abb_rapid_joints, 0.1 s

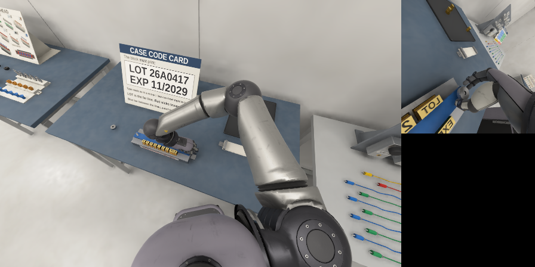R joints 98 5 59 93 103 96 9, 392 -5 60, 1 0 -100, -27 -96 0, 33, tips 12 16 105, 20 62 106, 5 62 106, -8 34 55. Torso joints 836. Base. Head -10 59. Camera 118 -13 643, 51 -9 -86, -18 -98 0
MoveAbsJ [97.5,4.9,59.2,93.0,102.7,96.1,8.8], vmax, fine, tool0;
g_MoveTo 33.2;
Set_thumb [11.8,16.0,104.5];
Set_index [19.6,61.6,105.5];
Set_middle [4.9,62.0,105.7];
Set_ring [-8.3,33.9,54.9];
Set_torso [836.0];
Set_base [0.0,0.0,0.0];
Set_head [-10.4,58.8];

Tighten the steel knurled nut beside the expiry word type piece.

MoveAbsJ [102.4,4.7,55.6,106.0,87.2,91.1,-8.7], vmax, fine, tool0;
g_MoveTo 33.0;
Set_thumb [11.9,15.7,104.6];
Set_middle [4.9,62.3,105.7];
Set_base [0.2,0.0,0.0];
